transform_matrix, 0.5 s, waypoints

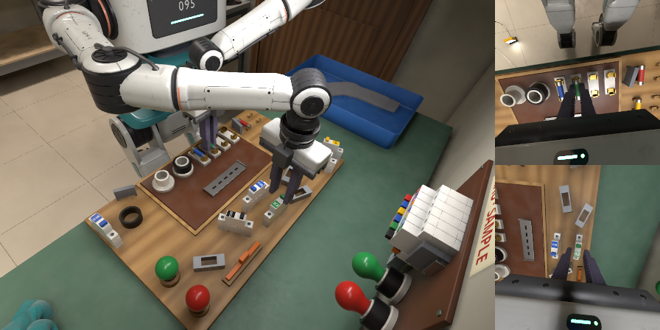R 581 -90 114, 0 0 -100, 100 3 0, 30. L 304 -69 55, 1 0 -100, -10 100 0, 12. Base. Camera 765 -440 613, -43 52 -74, 71 70 8
right matrix: -0.030 1.000 0.003 0.581 1.000 0.030 -0.002 -0.090 -0.002 0.003 -1.000 0.114; gripper: 0.030
left matrix: -0.995 -0.095 0.007 0.304 -0.095 0.995 0.001 -0.069 -0.007 0.000 -1.000 0.055; gripper: 0.012
base: 0.000 0.000 0.000

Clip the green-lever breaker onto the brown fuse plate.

right matrix: -0.032 1.000 0.001 0.582 0.999 0.032 -0.003 -0.090 -0.003 0.001 -1.000 0.097
left matrix: -0.995 -0.096 0.004 0.304 -0.096 0.995 0.001 -0.069 -0.004 0.000 -1.000 0.040; gripper: 0.000
